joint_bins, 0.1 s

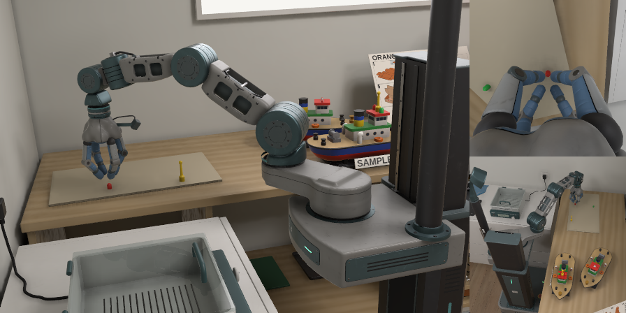R joints 58 -26 47 57 -1 75 -58, 576 -407 60, 0 0 -100, 89 46 1, 22, tips 0 -21 157, 20 0 157, 0 20 157, -20 0 157. Torso joints 576. Base. Camera 548 1013 557, -22 -92 -32, -97 25 -4

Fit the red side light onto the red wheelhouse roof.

132 123 131 128 128 124 129 36 128 128 128 128 128 128 128 128 128 128 128 128 128 128 128 128
